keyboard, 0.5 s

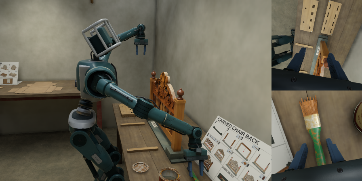R 322 678 884, 5 95 -30, -99 0 -16, 46. L 46 158 1757, 0 100 0, 98 0 18, 54. Base. Camera 1419, 1 27 96, 100 -2 0

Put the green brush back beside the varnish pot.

R> r67
